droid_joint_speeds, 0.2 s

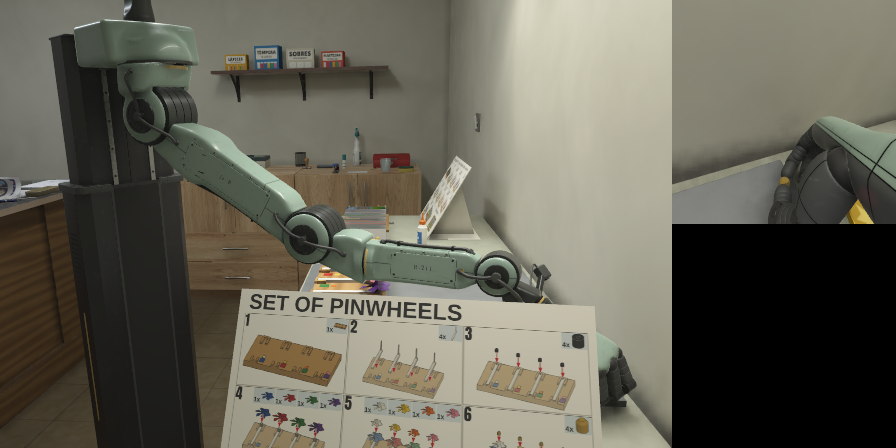R joints -20 51 38 -8 -45 40, 869 308 12, 12 33 -94, 98 -18 7, 2, tips 22 40 129, 24 69 131, 8 52 90, -13 48 80. Torso joints 566. Base. Camera 1105 -573 498, -67 71 -22, 73 68 -2

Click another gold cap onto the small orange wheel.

[0.00, -0.01, 0.04, 0.00, -0.03, -0.01, 1.00, 0.005, 0.028, -0.016, 0.008, -0.023, -0.016, 0.001, -0.003, -0.014, 0.000, 0.000, -0.019, 0.000, 0.000, 0.000, 0.00]
